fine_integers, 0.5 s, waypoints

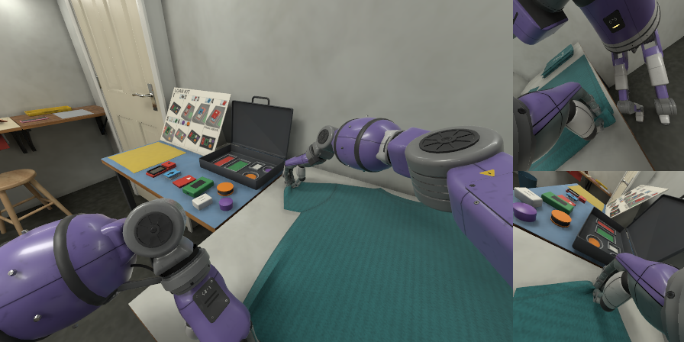R 724 -339 13, 1 0 -100, 92 40 1, 2, tips 17 45 118, 21 59 122, 4 65 122, -12 67 122. L 341 -18 14, 0 0 -100, 82 58 0, 3, tips 17 -45 118, 20 -62 123, 4 -65 123, -12 -68 122. Base. Head -19 29. Camera 207 -29 401, 83 -28 -49, -32 -95 0
72368,-33933,1273,17189,26222,54,204,1701,4489,11816,2078,5876,12217,415,6509,12250,-1240,6713,12174,34148,-1776,1409,-14405,-27895,45,307,1676,-4532,11834,2022,-6162,12328,413,-6516,12338,-1238,-6757,12166,0,0,0,-3249,5094

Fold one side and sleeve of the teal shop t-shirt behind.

71858,-34229,930,17204,26236,17,0,1650,4705,11858,2067,5276,12204,415,5908,12365,-1240,5835,12178,33713,-2048,1103,-14405,-27907,-6,0,1647,-4772,11865,2068,-5476,12155,415,-5929,12340,-1237,-5975,12169,-16,24,0,-3249,5093
